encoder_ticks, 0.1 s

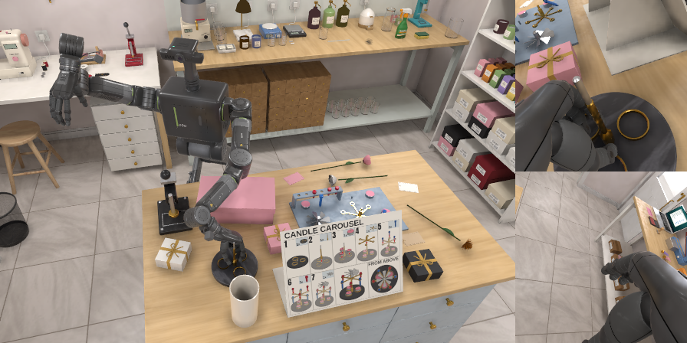R joints 132 38 -71 73 -95 109 -146, 481 -249 454, 0 0 -100, 100 0 0, 96, tips 15 -12 123, 21 106 124, 4 106 125, -13 107 122, -28 104 102. L joints 87 16 -78 34 37 -104 139, 666 355 40, 33 18 -93, 50 -87 0, 13, tips 15 -27 124, 15 -67 125, 6 -43 74, -10 -40 66, -21 -39 59. Torso joints 270. Base. Camera 1431 575 1186, -73 -14 -67, -21 98 2
3550,2478,1237,2876,969,3288,391,96,15,-12,123,21,106,124,4,106,125,-13,107,122,-28,104,102,3037,2227,1164,2432,2474,864,3633,13,15,-27,124,15,-67,125,6,-43,74,-10,-40,66,-21,-39,59,270,0,0,2048

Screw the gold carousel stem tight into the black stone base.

3550,2478,1236,2875,969,3288,390,96,15,-12,123,21,106,124,4,106,125,-13,107,122,-28,104,102,3038,2223,1164,2425,2474,865,3631,12,15,-29,124,15,-65,125,6,-43,74,-10,-41,65,-21,-39,60,270,0,0,2048
